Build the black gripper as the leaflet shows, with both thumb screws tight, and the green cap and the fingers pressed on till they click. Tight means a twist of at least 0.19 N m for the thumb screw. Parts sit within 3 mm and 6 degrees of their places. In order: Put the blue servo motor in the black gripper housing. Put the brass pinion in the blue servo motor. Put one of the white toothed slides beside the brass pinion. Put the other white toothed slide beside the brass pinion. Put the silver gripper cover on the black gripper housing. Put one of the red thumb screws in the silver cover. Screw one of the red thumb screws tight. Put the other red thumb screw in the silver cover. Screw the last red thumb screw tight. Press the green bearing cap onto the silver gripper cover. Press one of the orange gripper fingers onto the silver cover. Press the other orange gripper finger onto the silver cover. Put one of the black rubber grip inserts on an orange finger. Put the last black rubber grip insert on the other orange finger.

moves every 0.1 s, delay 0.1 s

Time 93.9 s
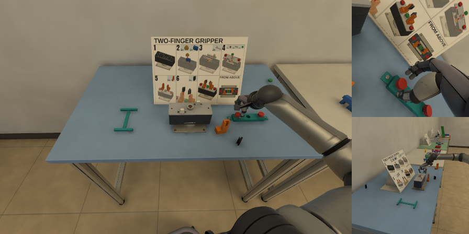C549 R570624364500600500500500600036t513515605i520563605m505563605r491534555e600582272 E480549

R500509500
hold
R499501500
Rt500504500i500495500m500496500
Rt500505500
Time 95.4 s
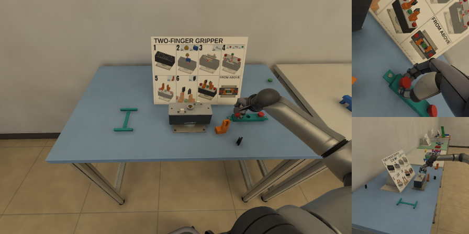C549 R570626364499600500500500600020t512521604i521553606m505554605r491534555e600582272 E480549

Rm500497498
hold
Ri498493498m500496499r500500498
Rr500500498
Rr500500498
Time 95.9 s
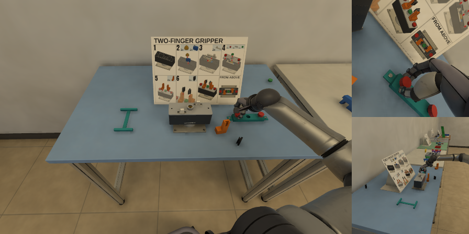C549 R570626364499600500500500600019t512523604i521553606m505554605r491534552e600582272 E480549

Rr500500498
Rt502511498r500501498
R499498500r500501498
R499488499r500501498
R499476499500499499500i499492498r500501498
R498467499500497500500t503512497m500496498
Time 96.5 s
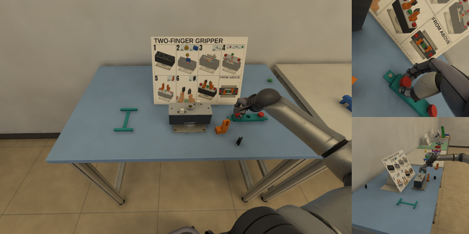C549 R570625364499600500500500600018t512523605i520553606m505554605r491535548e600582272 E480549

R496466499500493500500r500501499
R493473499500487500500
R490482498500482500500m500496499
R488488498500478500500
R487491498500475500500t502513497
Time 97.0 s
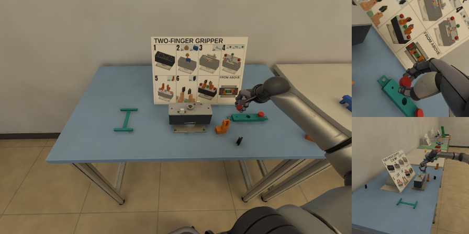C549 R568614364499600500486500599018t513523605i521553606m505554605r491536547e600581273 E480549

R487492498500474500500
R487493498500474500500
R487493497500474500500
R487493497500474500500
R487493497501474500500
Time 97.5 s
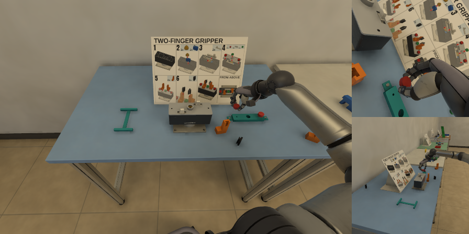C549 R563612363500600500453500588018t513523605i521553606m505554605r491536547e600578275 E480549

R487493498501474500500
R487493498500474500500
R486492498500474500500
R486492498500474500500
R486493497500474500500
